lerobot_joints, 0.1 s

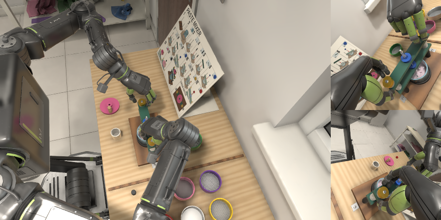R joints 79 38 -76 91 118 -84 -69, 424 -94 160, -2 3 -100, -53 85 4, 38, tips 15 20 124, 23 73 126, 6 73 125, -10 40 66, -22 39 59. L joints 79 45 -80 129 52 -75 59, 422 78 159, 3 -2 -100, -89 45 -4, 38, tips 15 -20 124, 24 -73 125, 6 -73 125, -10 -40 66, -22 -39 59. Torso joints 383. Base. Camera 366 -435 916, 15 51 -85, 97 -26 2
{"right_j1.pos": 79.0, "right_j2.pos": 37.6, "right_j3.pos": -75.5, "right_j4.pos": 91.5, "right_j5.pos": 117.8, "right_j6.pos": -83.7, "right_j7.pos": -69.3, "right_grip.pos": 39, "right_thumb_x.pos": 14.8, "right_thumb_y.pos": 20.1, "right_thumb_z.pos": 124.3, "right_index_x.pos": 23.4, "right_index_y.pos": 72.7, "right_index_z.pos": 125.8, "right_middle_x.pos": 6.4, "right_middle_y.pos": 73.2, "right_middle_z.pos": 125.0, "right_ring_x.pos": -10.0, "right_ring_y.pos": 40.1, "right_ring_z.pos": 65.9, "right_little_x.pos": -21.5, "right_little_y.pos": 39.5, "right_little_z.pos": 59.2, "left_j1.pos": 78.8, "left_j2.pos": 44.8, "left_j3.pos": -79.7, "left_j4.pos": 129.4, "left_j5.pos": 52.2, "left_j6.pos": -75.3, "left_j7.pos": 59.2, "left_grip.pos": 40, "left_thumb_x.pos": 15.3, "left_thumb_y.pos": -20.1, "left_thumb_z.pos": 124.0, "left_index_x.pos": 23.8, "left_index_y.pos": -73.5, "left_index_z.pos": 125.2, "left_middle_x.pos": 6.3, "left_middle_y.pos": -73.5, "left_middle_z.pos": 125.2, "left_ring_x.pos": -9.8, "left_ring_y.pos": -40.3, "left_ring_z.pos": 65.6, "left_little_x.pos": -21.6, "left_little_y.pos": -39.0, "left_little_z.pos": 59.2, "t1.pos": 383.0, "forward.pos": 0.0, "left.pos": 0.0, "turn_left.pos": 0.0}

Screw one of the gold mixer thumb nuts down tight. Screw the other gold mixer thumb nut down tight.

{"right_j1.pos": 80.9, "right_j2.pos": 29.3, "right_j3.pos": -77.2, "right_j4.pos": 81.7, "right_j5.pos": 120.2, "right_j6.pos": -98.6, "right_j7.pos": -89.3, "right_grip.pos": 25, "right_thumb_x.pos": 14.8, "right_thumb_y.pos": 32.1, "right_thumb_z.pos": 124.3, "right_index_x.pos": 23.4, "right_index_y.pos": 66.7, "right_index_z.pos": 124.8, "right_middle_x.pos": 6.5, "right_middle_y.pos": 62.2, "right_middle_z.pos": 125.0, "right_ring_x.pos": -10.0, "right_ring_y.pos": 40.2, "right_ring_z.pos": 66.0, "right_little_x.pos": -21.3, "right_little_y.pos": 39.5, "right_little_z.pos": 59.3, "left_j1.pos": 78.8, "left_j2.pos": 35.6, "left_j3.pos": -80.4, "left_j4.pos": 129.6, "left_j5.pos": 45.4, "left_j6.pos": -96.5, "left_j7.pos": 85.4, "left_grip.pos": 24, "left_thumb_x.pos": 15.3, "left_thumb_y.pos": -31.1, "left_thumb_z.pos": 124.0, "left_index_x.pos": 23.8, "left_index_y.pos": -62.5, "left_index_z.pos": 125.2, "left_middle_x.pos": 6.3, "left_middle_y.pos": -61.5, "left_middle_z.pos": 125.2, "left_ring_x.pos": -9.8, "left_ring_y.pos": -40.2, "left_ring_z.pos": 65.6, "left_little_x.pos": -21.4, "left_little_y.pos": -39.2, "left_little_z.pos": 59.2, "t1.pos": 382.5, "forward.pos": 0.0, "left.pos": 0.0, "turn_left.pos": 0.0}
